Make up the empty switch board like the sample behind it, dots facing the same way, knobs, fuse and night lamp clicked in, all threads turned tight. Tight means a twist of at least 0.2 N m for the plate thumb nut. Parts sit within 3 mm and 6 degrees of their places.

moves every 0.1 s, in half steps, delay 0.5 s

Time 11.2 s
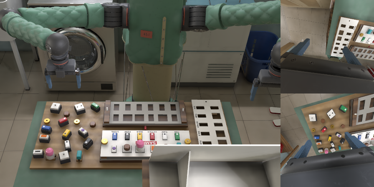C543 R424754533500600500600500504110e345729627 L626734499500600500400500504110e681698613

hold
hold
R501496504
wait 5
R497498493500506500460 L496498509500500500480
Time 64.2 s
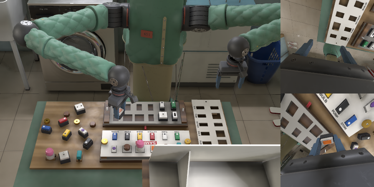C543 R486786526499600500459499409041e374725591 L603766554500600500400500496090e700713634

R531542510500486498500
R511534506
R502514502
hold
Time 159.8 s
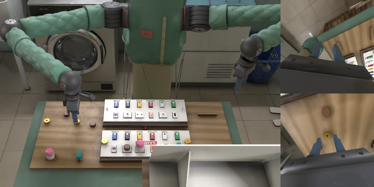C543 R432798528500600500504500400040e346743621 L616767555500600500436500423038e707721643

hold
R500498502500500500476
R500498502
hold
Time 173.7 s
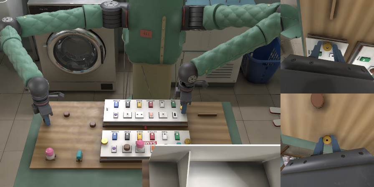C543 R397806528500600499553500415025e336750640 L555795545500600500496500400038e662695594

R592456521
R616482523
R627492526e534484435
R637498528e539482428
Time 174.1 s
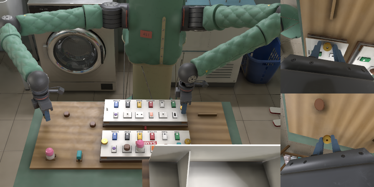C543 R399796529500600499553499415025e336747639 L555795545500600500496500400038e662695595

R637496530e544484425
R635496529e551488419
R631496529502500500500e554490417
R617498526e552488425
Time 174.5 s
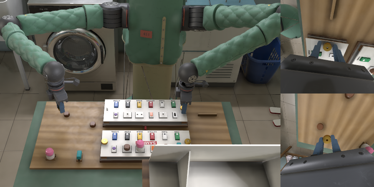C543 R419788533500600499553500415025e339744633 L555795545500600500496500400038e662695594

R602500523e550490433
R568504516e536494454
R541508510
R517508506
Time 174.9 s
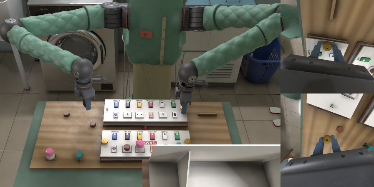C543 R447788538499600499553500415025e347740619 L555795545500600500496500400038e662695594

hold
L500498502
hold
hold
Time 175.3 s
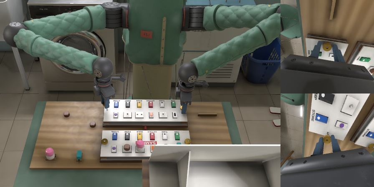C543 R464789542499600500553501415025e357737607 L555795545500600500496500400038e662695594

hold
R500496502
hold
hold
R500498502
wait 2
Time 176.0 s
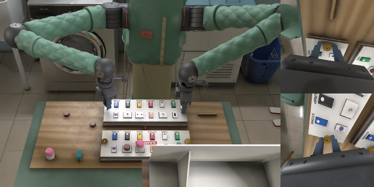C543 R467790542499600500553501415025e358737605 L555795545500600500496500400038e662695594

hold
hold
hold
R502498500
R500502498
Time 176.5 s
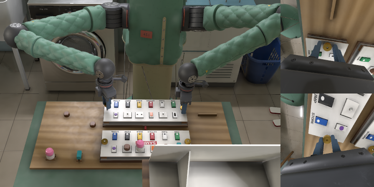C543 R466790542499600500553501415025e357737606 L555795545500600500496500400038e662695594

R500506498
R500508500
R502508502
R502506502
R502506502
R502506502
R502508502
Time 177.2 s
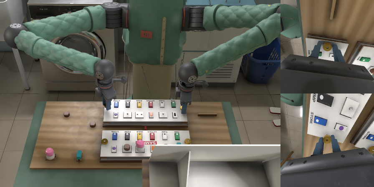C543 R466791541499600500553501415025e358737605 L555795545500600500496500400038e662695594

R502508502
R502504502
hold
R502498502
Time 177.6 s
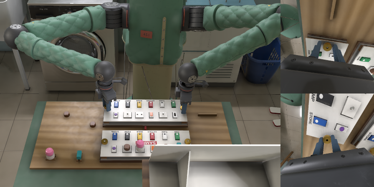C543 R466793541499600500553501415025e357738605 L555795545500600500496500400038e662695594

hold
hold
R502498502500542500507 L502498502500510500484
R502498502500584500500e503500495 L502498502500526500500
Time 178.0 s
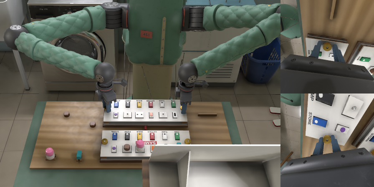C543 R466795542499600500553500415025e357739605 L555795545500600500496500400038e662695594

R502498502500604500500 L502498500500560500500e503520486
R502498502500604500500 L502498502500590500500
R502498502500606500500e505494497 L502498502500604500500e509536486
R502498502500608500500 L502498502500608500500
R502498502500606500500 L502498502500608500500e507534485
R502498502500606500500 L502498502500610500500
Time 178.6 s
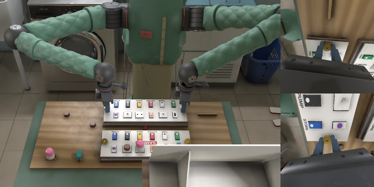C543 R466795542500600501518501402025e357739605 L555795545500600500483500401024e663696594

R502498502500604500500e505492495 L502498502500608500500e505532487
R502498500500604500500 L502498502500608500500
R502496500500606500500 L502498502500610500500e502528488
R502496500500608500500e507492493 L504498503500610500500
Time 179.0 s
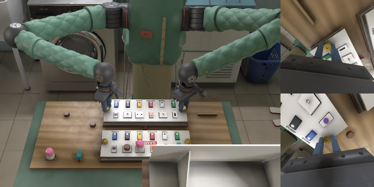C543 R466795542500600501453501412025e357737606 L555795545500600500427500432024e665702593

R502496500500606500500 L504498503500608500500
R502496500500608500500e507490493 L504498503500610498500e504528489
R502496500500606500500 L504498503500610498500
R500496500500606500500 L504498503500608500500e502524490
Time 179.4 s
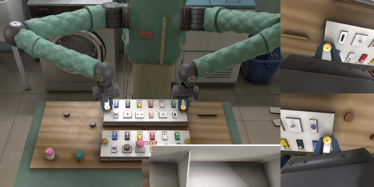C543 R466795542501600500403501478025e357735606 L554795544500600499401500513024e668707591

R500496500500608500500 L504498501500610500500
R500496500500608500500e507488493 L504498501498610500500e498524489
R500496500500606500500 L504498501498608500500
R500496500500598500500 L504498501498608498500e498522489
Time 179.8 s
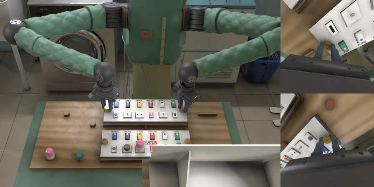C543 R467795542501600500414501551025e358733606 L554795545500600500439500579024e669712591

R500496500502562500500 L502498500498608498500
R500496500500526500500 L502498500500610500500e496522489
R500496500500506500500 L502498500500610500500
L502498502498608500500e498518491
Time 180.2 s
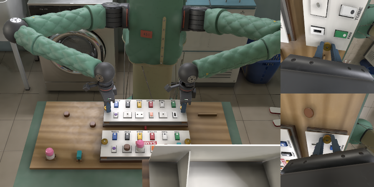C543 R467795542501600499474501597025e358731607 L554795545499600500513500599024e671717590

L502498502498608500500
L502498502500608500500e498520491
L502498502500608500500
L502498502498610500500e496518491
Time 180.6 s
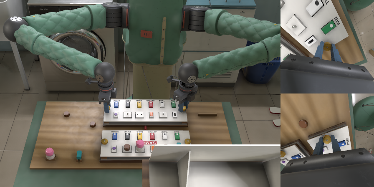C543 R467795542501600499511501599025e358729607 L554795545499600501579500561024e671721589

L502496502498608500500
L502496502500600500500e499514494
L502496502500566500500
L502496502500526500500
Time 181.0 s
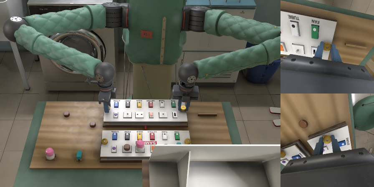C543 R467795542501600499512500599025e358729607 L554795545500600500599500487024e672724588

hold
L502496502500500500500
hold
R500496502500496500510 L502496502500498500510
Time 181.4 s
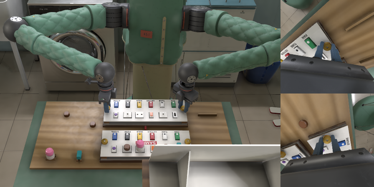C543 R467795542501600500512500599025e358729607 L554795545500600500565500424024e673727588

R498496502500488500509 L502496502500488500500
R498496502500472500500 L502496500500474500500
R499496504500440500500e504506493 L502498500500440500500
R499498504500408500500 L502498502500410500500
R500498502500392500500 L500496502500394500500e491486496
R500498502500388500500e506516489 L500498502500390500500
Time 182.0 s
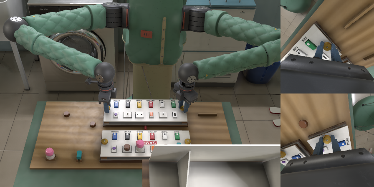C543 R467795542501600500511500599025e358729607 L554795545500600500562500421024e673728588

R502498502498388500500 L500496502500388500500
R502496502498388500500e506512489 L502496502500388500500e491488496
R502496502500386500500 L502496502498388500500
R500496502500388500500 L500498502498390500500e487486493
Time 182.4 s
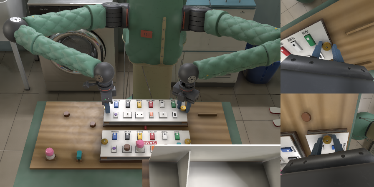C543 R466795542501600500481500598034e358730607 L555795545500600500583500443034e673727588

R500500502500386500500 L500498502500390500500
R500498502500388500500e506512489 L500498502500390500500e489484496
R502498502500388500500 L502498502500390500500
R502496502500388500500e506510491 L502496502500388500500e489482496
